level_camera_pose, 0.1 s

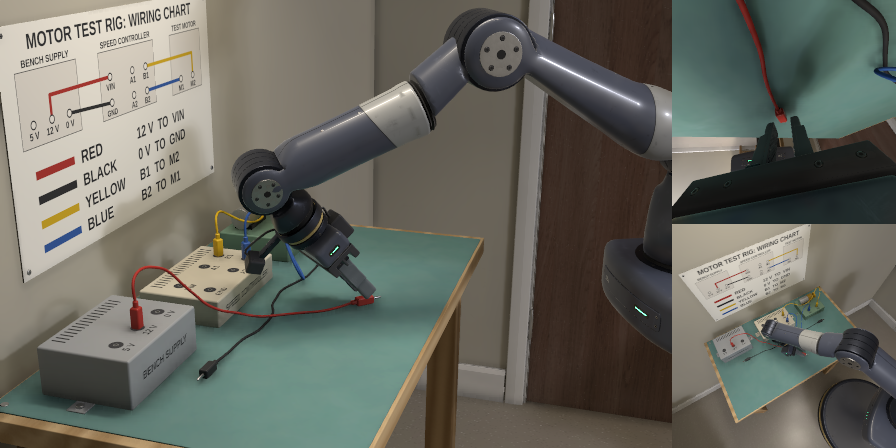R 32 494 1184, 58 76 29, -46 1 89, 22. Base. Camera 524, 0 32 95, 100 1 0
R508624546558576529454501589022 B500500500

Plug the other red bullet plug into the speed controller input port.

R508626546
